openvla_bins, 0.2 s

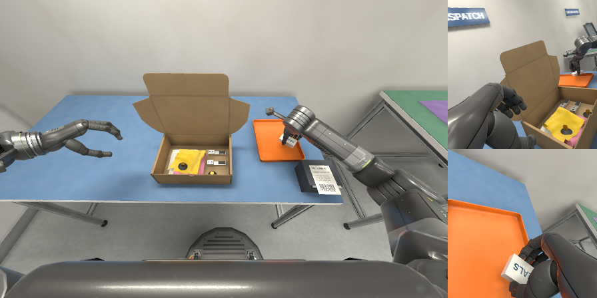R 283 -47 677, 0 60 80, 60 -64 48, 35, tips 15 20 124, 21 71 125, 4 71 125, -12 70 122, -28 67 110. L -341 -13 456, 56 35 75, -47 88 -5, 44, tips 15 -17 124, 21 -76 125, 4 -76 125, -13 -76 122, -28 -78 110. Base. Head 0 52. Camera 1381, 0 -59 -81

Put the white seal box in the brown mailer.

116 128 110 128 119 117 55 128 128 128 128 128 128 128 128 128 128 128 128 128 128 128 128 128 128 128 128 128 116 128 128 128 128 128 128 128 128 128 128 128 128 128 128 128 128 128 128 128 128
